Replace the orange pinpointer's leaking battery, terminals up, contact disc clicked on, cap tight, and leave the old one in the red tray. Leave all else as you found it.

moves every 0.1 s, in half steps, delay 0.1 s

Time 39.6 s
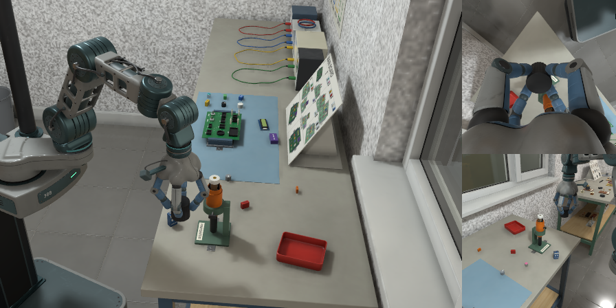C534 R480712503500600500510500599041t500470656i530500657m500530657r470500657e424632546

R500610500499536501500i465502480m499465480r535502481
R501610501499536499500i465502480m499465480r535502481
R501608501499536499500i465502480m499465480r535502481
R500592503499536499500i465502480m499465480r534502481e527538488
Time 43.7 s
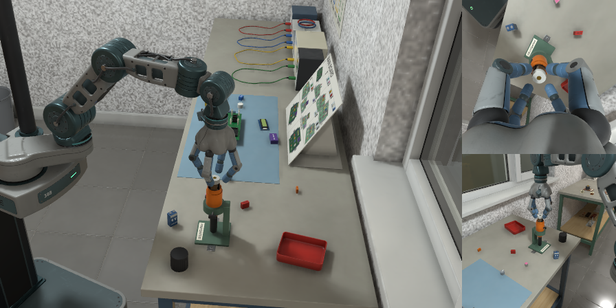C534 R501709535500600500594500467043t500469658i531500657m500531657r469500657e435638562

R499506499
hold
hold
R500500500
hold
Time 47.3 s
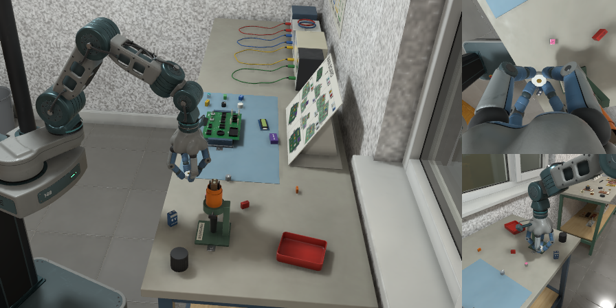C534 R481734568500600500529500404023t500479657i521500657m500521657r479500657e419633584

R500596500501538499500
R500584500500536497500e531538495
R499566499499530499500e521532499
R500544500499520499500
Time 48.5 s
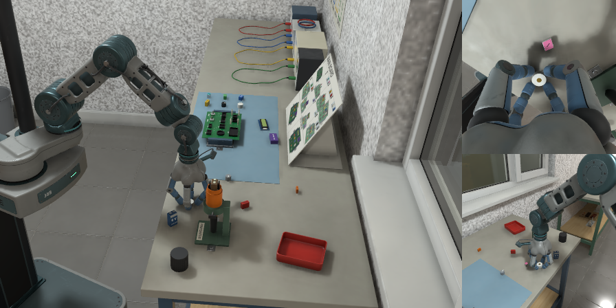C534 R481758568500600500495500400038t500471657i528500657m500528657r472500657e430644581

Ri507500501m500507501r493500501
Rt500496501i505500501m500505501r495500501
Rt500501499i497500499m500498499r502500499
Rt500508497i487500496m500487496r513500496
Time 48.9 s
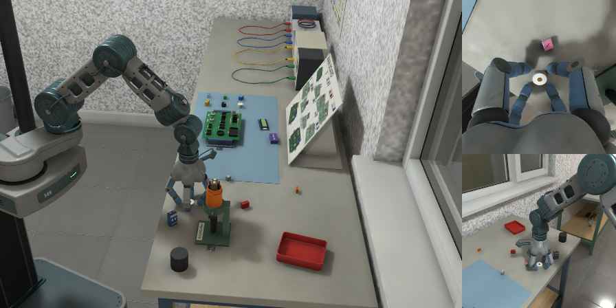C534 R481758568500600500495500400048t500467657i534500657m500533657r467500657e430643581

Rt500516494i476500491m500477491r523500491
Rt500518492i473500487m500473487r527500487
R500486500t500494503i509500504m500509504r491500504
R500462500t500489505i512500505m500513505r488500505
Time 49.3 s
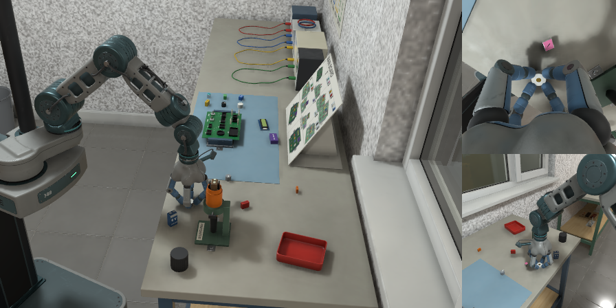C534 R481758569500600500496500400024t500478653i521500654m500520653r479500654e430644581

R499436499499506493500t500487505i515500505m500516505r485500505
R497412500499516482500t500495502i507500502m500508502r492500502
R496400501499524473500t500499500i502500500r497500500
R497396500500526472500t500501499m500499499r501500499
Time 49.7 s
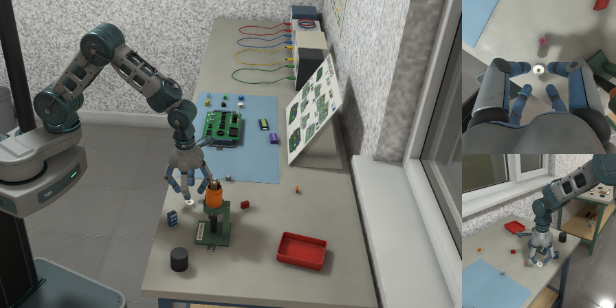C534 R481743568509600499488501401050t500466658i534500659m500534658r466500658e422636583

R499396499500526472500t500499499i501500499m500500499r500500499
R499396499503524472500i501500499
R502398493505524470500t500498500i502500499m500502500r498500500
R509400480506524472500
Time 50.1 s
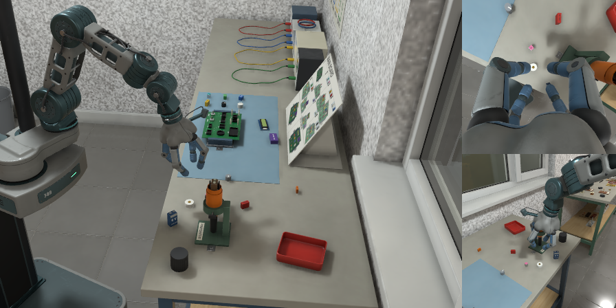C534 R481718568533594497468508406050t500465657i535500657m500534657r466500657e398625590

R522412462508524470500t500498500i502500500m500502500r498500500
R535430441510522470500
R545452426510522470500t500498500i502500500m500502500r498500500
R552474416512520469500
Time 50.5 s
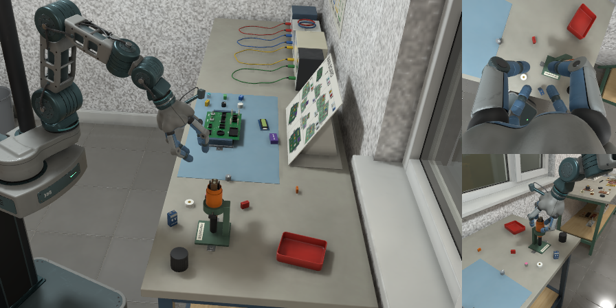C534 R489702557552585495456522413054t500463657i536500657m500536657r464500658e393623588

R552488416513520468500
R551498417515520469500
R544508427516518468500e535520452
R535520441516516468500
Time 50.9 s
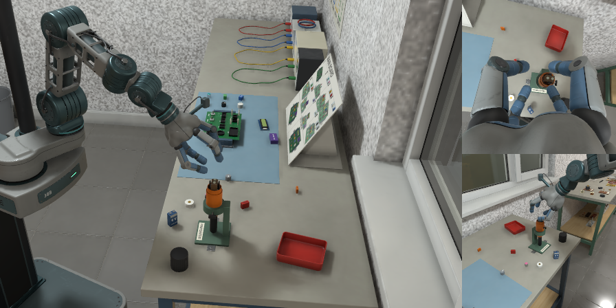C534 R500701540569572495451542424056t500462658i537500657m500537657r463500658e401625579

R522530462515514472500
R512540480513510479500
R503540494507506487500
R499526499
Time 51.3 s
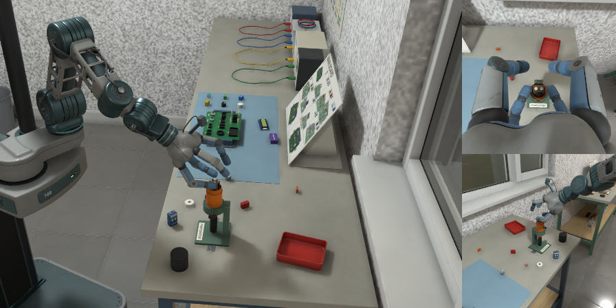C534 R503707535578562495452555432056t500462658i538500657m500537657r463500658e404628572

R500514500
hold
hold
R499500501
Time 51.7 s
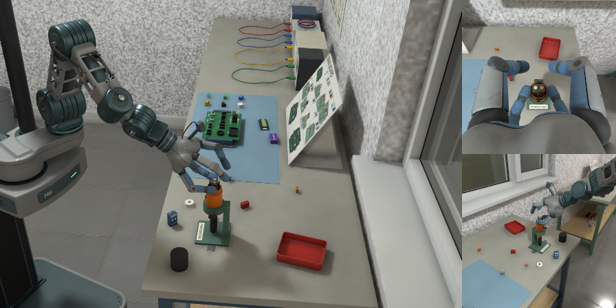C534 R503709535579561495453556432056t500462658i538500657m500537657r463500658e405629571

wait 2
Rt500505500i495500500m500494500r505500500
Ri490500500m500490500
Rt500505500i496500500m500495500r505500500
Rt500505500i496500500m500495500r505500500
Rt500503500i499500500m500499500r502500500
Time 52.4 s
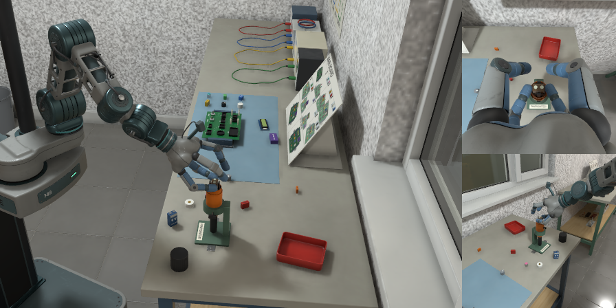C534 R503709535579561495453556432044t500467658i531500657m500531657r467500658e405629571

Rt500503499i494500498m500494498r506500498
Rt500506497i487500495m500487495r513500495
Rt500511495i481500492m500480491r520500491
Rt500510495i484500493m500480491r520500491
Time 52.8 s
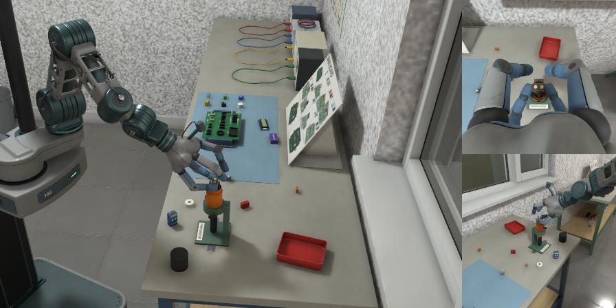C534 R503710535579561495453556432035t500474656i522500654m500528657r470500657e405629571

Ri491500495
Rt500501500i498500499m500482492r518500492
Rt500499501i501500501m500483492r517500492
Rt500498501i502500502r517500493
Ri502500501m500484493r516500493
Rt500498501i503500502m500485494r515500494
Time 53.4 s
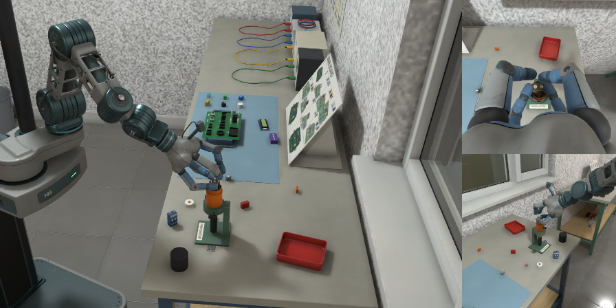C534 R503710535579561495453556432028t500480653i512500650m500527656r471500657e405629571

R500496500i503500501m500486494r514500494
R500480500
R500460500i501500500
R499448499i499500500m500485494r515500494
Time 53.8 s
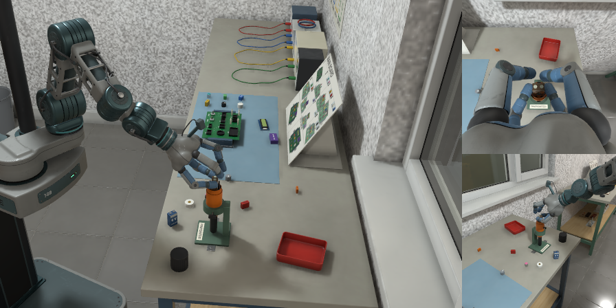C534 R503707535579561495453556432029t500479654i515500651m500527656r471500657e405628572

R501444499t500501499i498500499m500484493r516500493
R513448496501498499500
R528458492501494499500
R550476482500492500500
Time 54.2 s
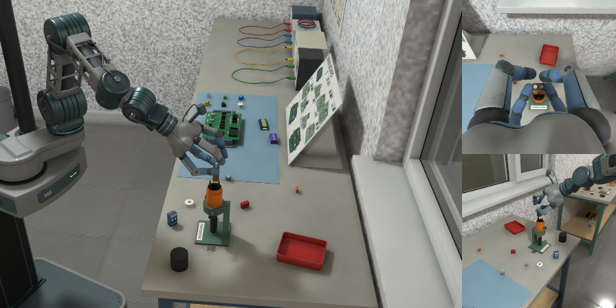C534 R505696534580560496454556431028t500480653i513500651m500527656r471500657e402626574

R570492477500490500500i499500499m500483492r517500492
R587500472500490500500t500501500i498500499r518500492
R598500469500490500500m500482492
R602498468500490497500r519500492
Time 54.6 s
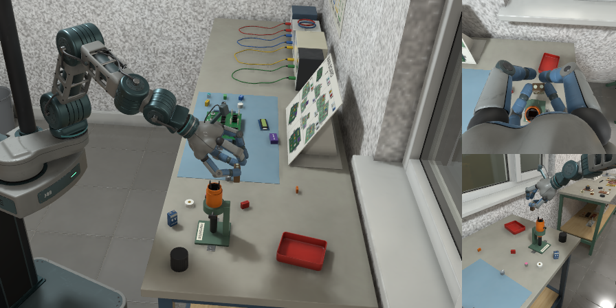C534 R521694529579561502458556428027t500480653i512500650m500527656r471500656e412630566

R604500466500490497500r518500492
R604500466500490497500t500499500i501500501m500483493r517500493
R602504468500492497500i502500501m500484493r516500493e580562433
R600516468500492497500m500485493e579572432
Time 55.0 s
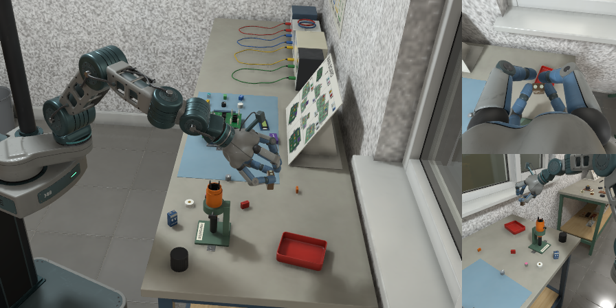C534 R546694522579561508464556425028t500480653i512500650m500527656r471500656e433642548

R595534472500490497500t500499501i502500501r515500494e578582431
R580558473500490497500t500500501i500500499m500484493r517500493
R561580480500492497500t500501499i499500499m500483492r518500492
R537596489500492497500t500501499r517500492
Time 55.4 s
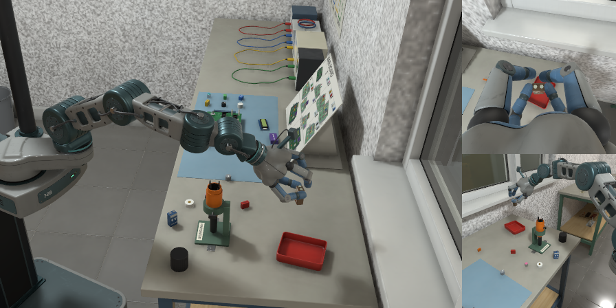C534 R563705517578561513469556423028t500480653i513500650m500527656r471500656e448659534

R519604493500490497500i500500501m500484493r516500493
R506606494500490497500i499500500m500483492r517500492
R500604497501490499500t500501500m500482492r518500492
R500586500500490500500
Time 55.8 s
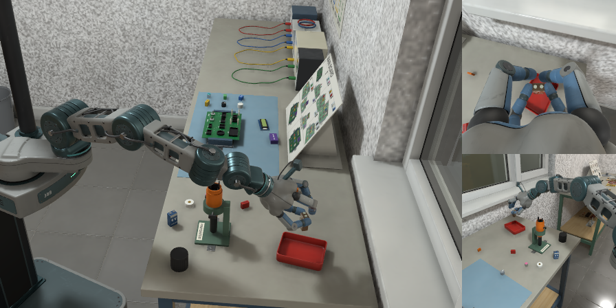C534 R565725516577561518474556421027t500481652i513500650m500527656r471500656e451669530

R500562500499492499500m500483492e509550483
R499538499t500499500
R499522501500498500500t500498501i501500501m500484493r516500493
Ri502500501m500485494
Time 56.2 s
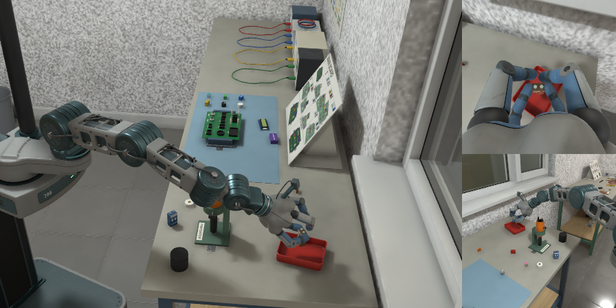C534 R565737516577561522478556420027t500481652i512500650m500527656r471500656e453679526

Rr515500494
hold
R500500500
hold
Rm500485494
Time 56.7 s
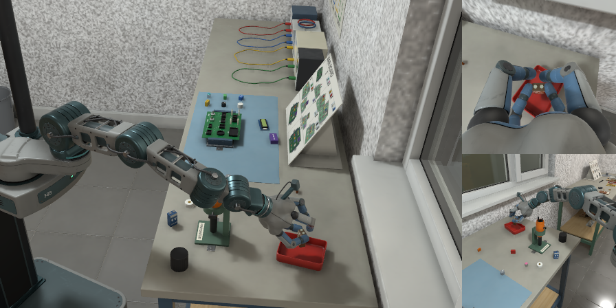C534 R565737516576561522479556420028t500480653i514500651m500527656r471500656e453680526

hold
R499502499
R499518499t500499500
R499534499m500486494
R500538500
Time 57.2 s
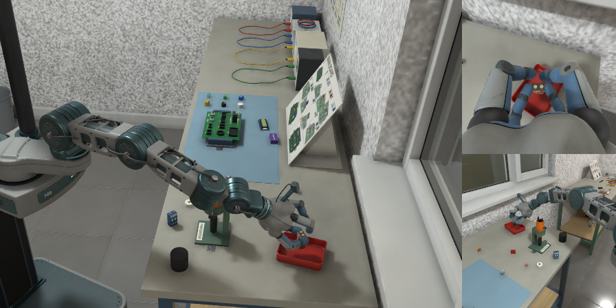C534 R565740516576561522479556420029t500479653i514500651m500527657r471500656e453680526

R500532500t500501500m500485493
R500520500t500502499i498500499m500483492r517500492
R500510500
R500504500t500496501i505500502m500491496r511500496
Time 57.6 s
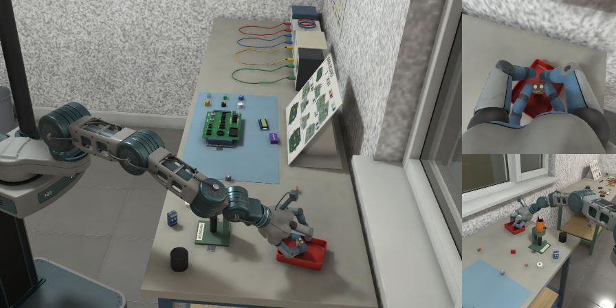C534 R565746516576561522479556420027t500480653i513500650m500526656r471500656e454685525

Rt500487504i518500506m500503500r499500500
Rt500482505i524500507m500511501r492500501
Ri520500505m500511501r491500501
Rm500510501r491500501
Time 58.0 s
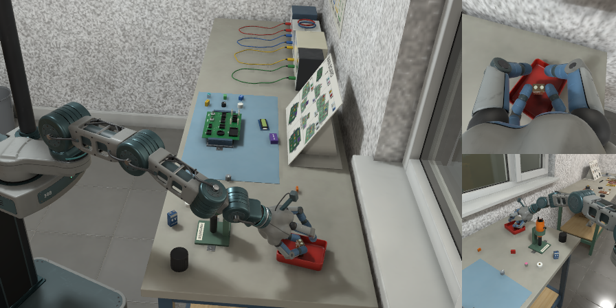C534 R565746516576561522479556420049t500465657i531500656m500533657r466500657e454685525

R500500500m500504500r496500500
Rm500501500r499500500
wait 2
R500474500
R500446500
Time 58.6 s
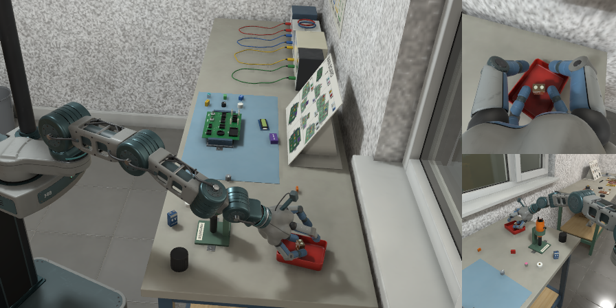C534 R565746516576561522478556420058t500462658i538500658m500539657r461500657e454685525

R499416501500508500500
R499400501500516500500e489426541
R499388504499520501500e486424549
R496386504500520503500e482428548
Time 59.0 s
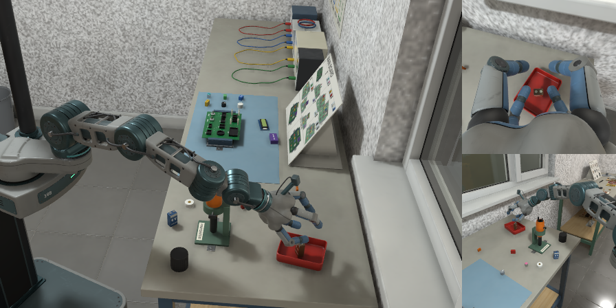C534 R565727516578561516473556422058t500462658i538500658m500539657r461500657e451669532

R486388505500522503500
R470394509500522503500
R444412520500522503500
R423432524499522501500
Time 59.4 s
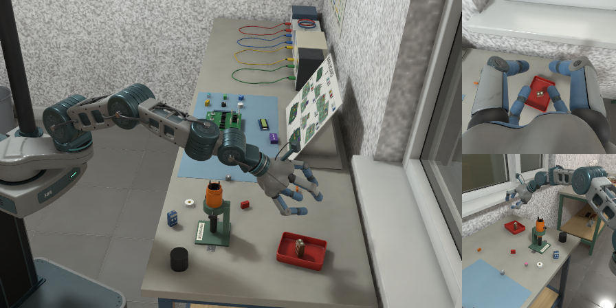C534 R562707517579562506462556426058t500462658i538500658m500539657r461500657e446657540

R405458531499522501500
R395480532500522503500
R392496532501522504500
R392500532500522506500
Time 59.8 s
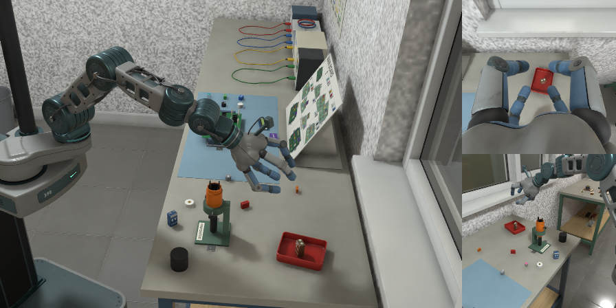C534 R540697523578562492449556435058t500462658i538500658m500539657r461500657e426636562

R392502532499522504500e417460578
R392502532500522503500t500499500i501500500e418470574
R392502532501522504500
R392502532501522504500
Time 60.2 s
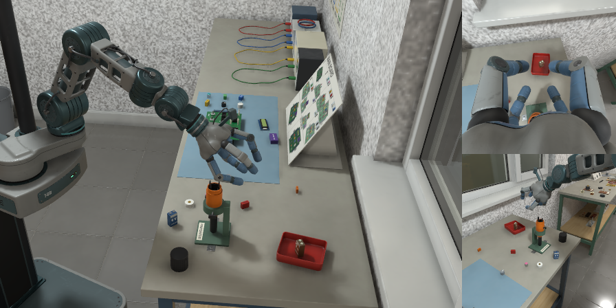C534 R517697530575563480439556444059t500461658i539500658m500539657r461500657e407629577

R392502532500522503500
R392502532500522503500
R392508532500522506500
R396520531501522504500
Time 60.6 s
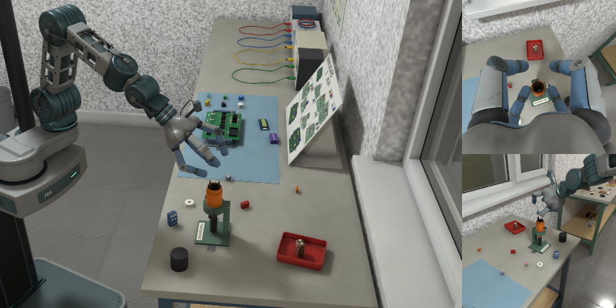C534 R497697535572563470432555453059t500461658i539500658m500539657r461500657e394624587

R406542527500524503500
R420566524500524503500
R446590516501522504500
R469604511501522504500
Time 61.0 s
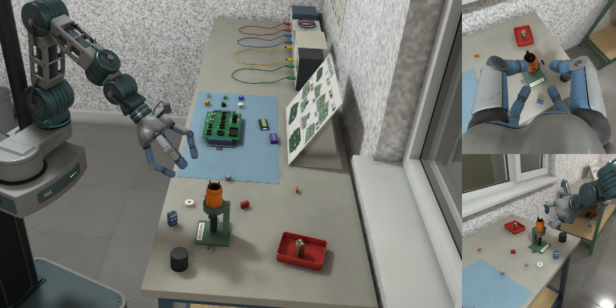C534 R476705541565564459424555465059t500461658i539500658m500539657r461500657e382622596

R486612505500522503500
R496608504500522503500e591542490
R500590503500522503500
R501566501500520500500
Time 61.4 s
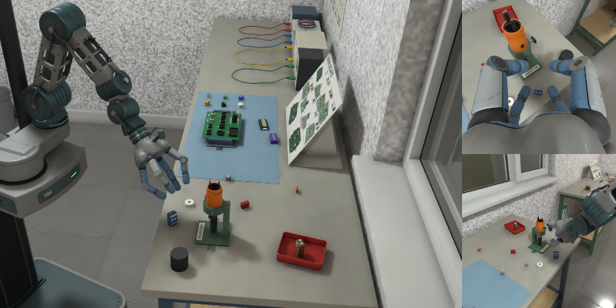C534 R472730542555566449418553480059t500461658i539500658m500539657r461500657e400630593

R501542501500514500500
R501524501500508500500
hold
R500504500
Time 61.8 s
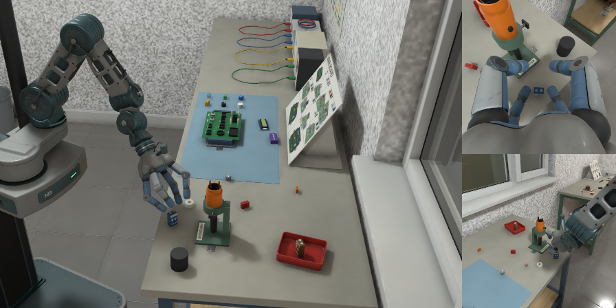C534 R472738542551566444416553487059t500461658i539500658m500539657r461500657e406634594

hold
hold
hold
R500516500500502500500t500502500i498500500m500499500r501500500
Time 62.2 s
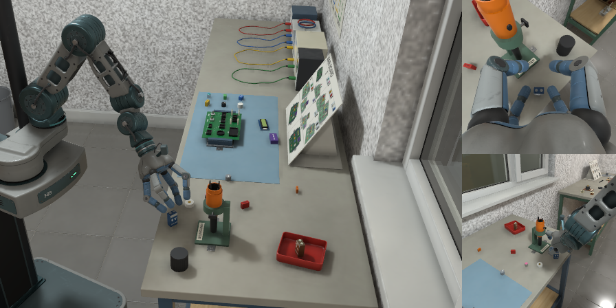C534 R472738542550566444416553487059t500461658i539500658m500539657r461500657e407634594

R499532501t500501500i499500500e516524502
R499536501500502500500t500505498i493500498m500494498r506500498e507532504
R497520500500502500500t500501500i499500500m500499500r501500500e499524504
R499506501t500505499i492500498m500493498r507500498
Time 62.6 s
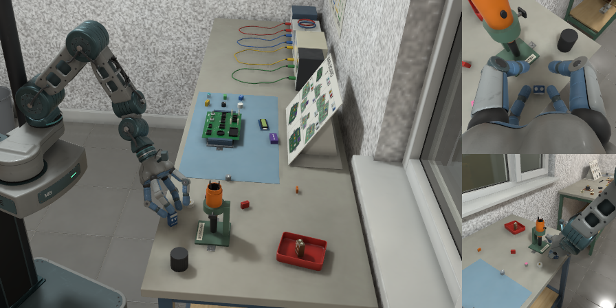C534 R472744542550566444416553489053t500464657i536500657m500536657r464500657e409639594

Rt500508498i487500496m500488496r512500496
R500500500t500499501i502500501m500501501r499500501
Rt500496501i506500502
hold
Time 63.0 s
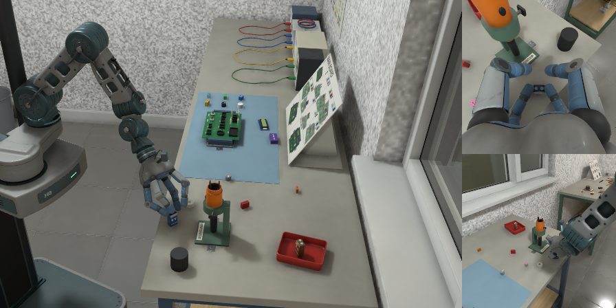C534 R472744543549566443416553489045t500467657i531500656m500531656r469500656e409640595

hold
R500508500501498501500
R500516500501496501500
R500514500501496501500
